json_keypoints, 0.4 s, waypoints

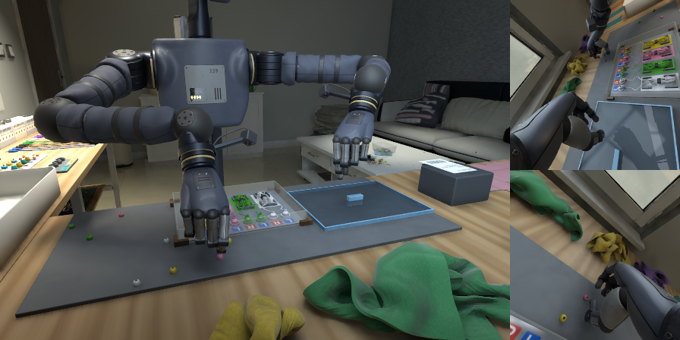R 639 -75 35, 0 0 -100, 100 0 0, 11, tips 17 29 106, 17 66 108, 6 43 74, -10 40 66, -21 39 60. L 529 238 103, 0 0 -100, -64 77 0, 7, tips 15 -31 125, 16 -63 126, 6 -43 74, -10 -40 66, -21 -39 59. Base. Camera 1110 -147 324, -91 28 -30, 29 96 -2
{"right": {"points": [638.4, -74.8, 155.0, 623.4, -74.8, 34.9, 654.2, -74.8, 35.0], "thumb": [17.4, 28.6, 106.1], "index": [17.4, 65.5, 108.1], "middle": [6.5, 43.2, 74.4], "ring": [-9.6, 40.3, 66.4], "little": [-21.2, 39.0, 59.8]}, "left": {"points": [529.0, 238.1, 223.3, 519.9, 247.9, 103.3, 537.2, 227.2, 103.3], "thumb": [15.0, -31.1, 124.6], "index": [15.7, -63.1, 125.6], "middle": [6.2, -43.3, 74.0], "ring": [-9.8, -40.4, 66.0], "little": [-21.4, -39.0, 59.3]}, "base": [0.0, 0.0, 0.000]}

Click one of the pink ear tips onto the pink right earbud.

{"right": {"points": [637.6, -73.1, 124.1, 622.3, -73.2, 4.1, 653.3, -73.2, 4.2], "thumb": [17.2, 29.0, 105.8], "index": [17.1, 65.2, 107.9], "middle": [6.4, 43.3, 74.8], "ring": [-9.6, 40.3, 66.5], "little": [-20.9, 39.0, 60.2]}, "left": {"points": [529.0, 238.1, 223.2, 519.9, 247.9, 103.2, 537.2, 227.2, 103.2], "thumb": [14.4, -30.6, 124.6], "index": [15.6, -62.3, 125.6], "middle": [6.6, -42.8, 73.3], "ring": [-9.8, -40.5, 66.2], "little": [-20.8, -39.0, 58.6]}, "base": [0.1, 0.0, 0.000]}
